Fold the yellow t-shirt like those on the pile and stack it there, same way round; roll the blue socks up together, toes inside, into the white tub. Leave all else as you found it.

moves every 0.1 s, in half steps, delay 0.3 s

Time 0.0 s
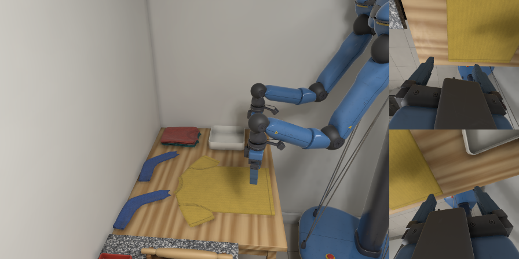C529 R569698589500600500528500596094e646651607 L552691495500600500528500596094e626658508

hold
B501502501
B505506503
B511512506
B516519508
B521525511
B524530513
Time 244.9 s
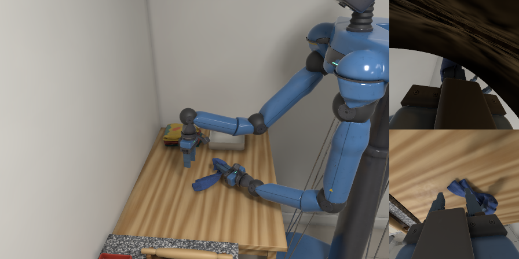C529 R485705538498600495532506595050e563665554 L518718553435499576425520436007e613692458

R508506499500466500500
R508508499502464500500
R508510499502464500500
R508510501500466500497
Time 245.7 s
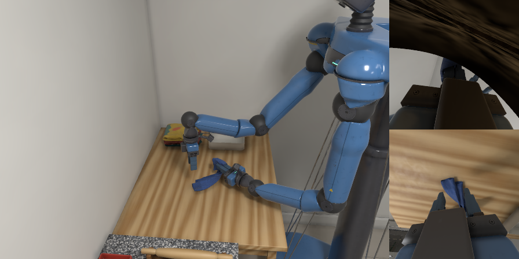C529 R488709538501600496477504597047e565667554 L518718553435499576425520437007e613692458

R510510499500464500500
R510510501500466502500
R510512501500466502500
R512512501502464500496
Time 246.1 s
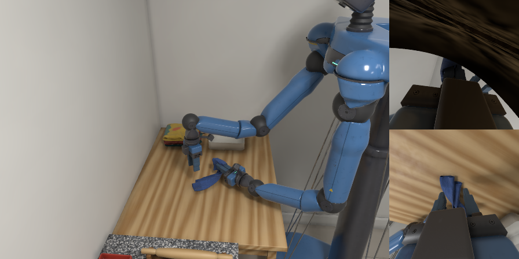C529 R490711538502600497452503587043e566668554 L518718553435499576425520436007e613692458

R512514499502464500500
R512516499500466500500
R512516501500466502500
R514518500500466502500
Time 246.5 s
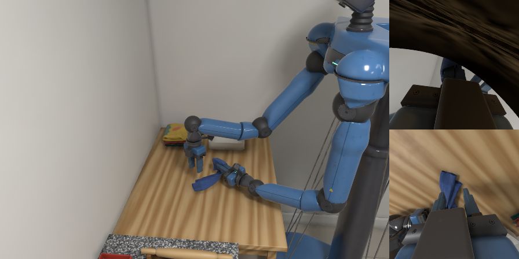C529 R492714538502600498430503571043e568670554 L518718553435499576425520436007e613692458

R514518500500464500500
R512518501500464500500
R510518501500466502500
R510520501500466502500
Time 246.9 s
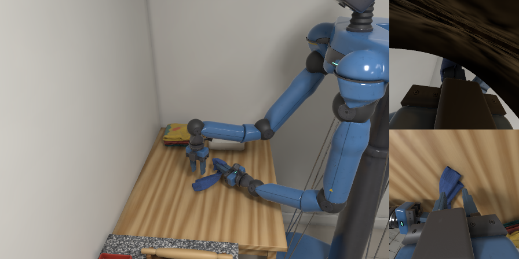C529 R495718538501600499413502550039e571672554 L518718553435499576425520437007e613692458

R510520499500466500500
R508520499500466500500
R504520502500464502500
R504520502500464502500
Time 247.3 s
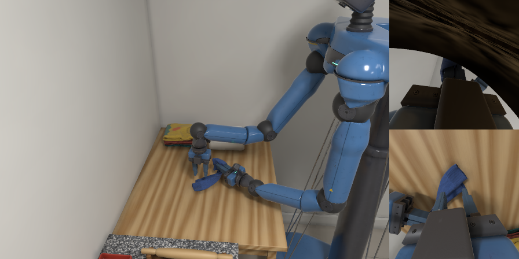C529 R497722538501600499403501524039e574675554 L518718553435499576425520437007e613692458

R504522500500466500500
R504524500500466500500
R502522500500470502500
R502520500500476502500
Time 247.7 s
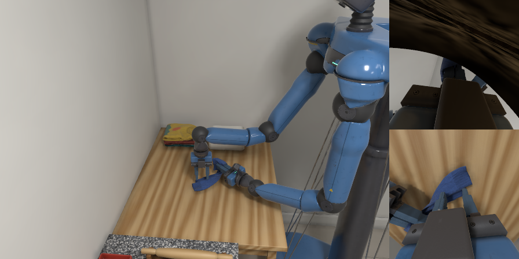C529 R499727538500600500400500496039e576676554 L518718553435499576425520436007e613692458

R502518500
R500516500500496500500
R500516500
R500514500
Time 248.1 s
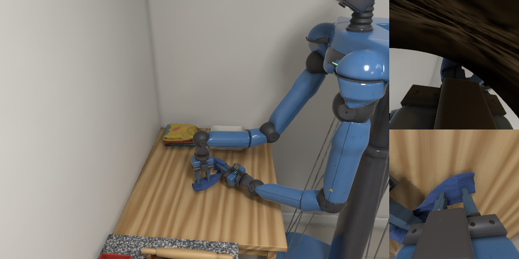C529 R499732538500600500404500474039e577677555 L518718553435499576425520436007e613692458

R500508500
hold
hold
hold
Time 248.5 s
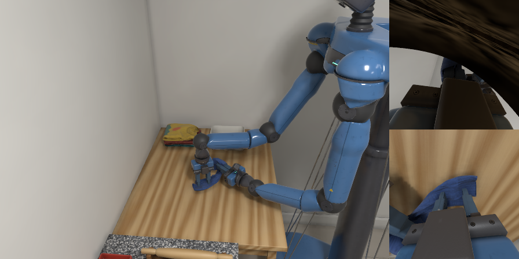C529 R499735538500600500404500472039e577677555 L519718553435499576425520436007e613692458

hold
hold
hold
hold
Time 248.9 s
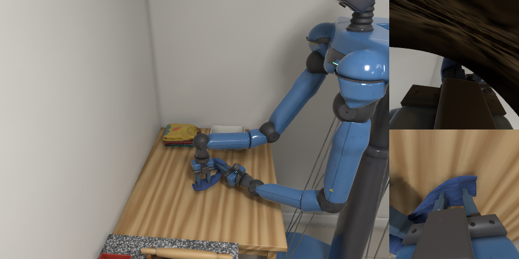C529 R499735538500600500404500472039e577677554 L519718553435499576425520436007e613692458

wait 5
R500506500500502500496
hold
hold
hold
R500506500498500500495
hold
hold
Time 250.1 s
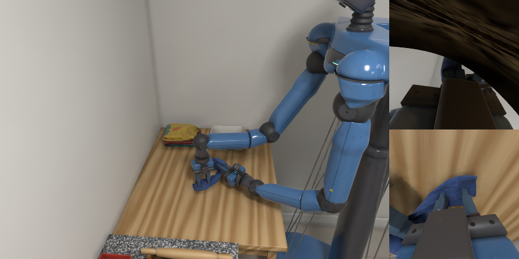C529 R499735538501600500404501472035e577676554 L519718553435499576425520436007e613692458

R500506500500500502495
hold
hold
R498506500500500500495
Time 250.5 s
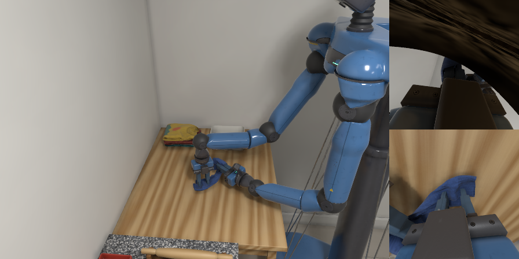C529 R499735538501600500404501472031e577676555 L519718553435499576425520436007e613692458

hold
R500506500
hold
R500506500498500500495
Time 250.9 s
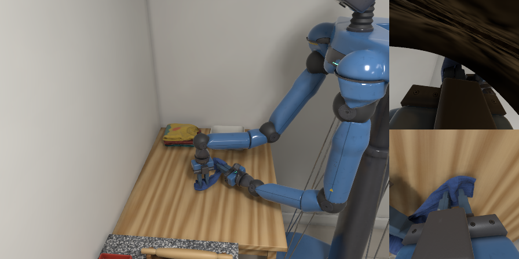C529 R499735538500600500404500472022e577677554 L519718553435499576425520436007e613692458

hold
hold
hold
R500506500500502500494
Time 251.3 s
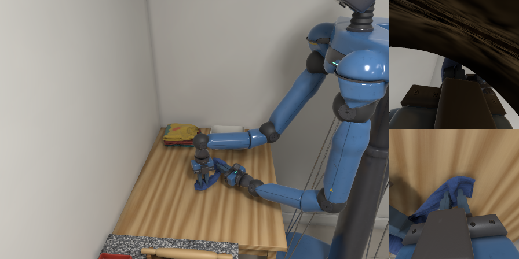C529 R499735538500600500404500472018e577677555 L519718553435499576425520436007e613692458

hold
hold
hold
R500504500500500502496
R500504500500500502504
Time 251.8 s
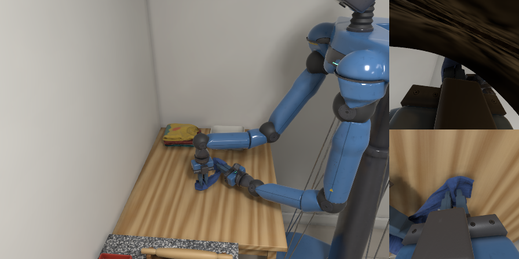C529 R499735538501600500404500472014e577676555 L519718553435499576425520436007e613692458

R500506500500500500500
hold
hold
R500506500500500500490
hold
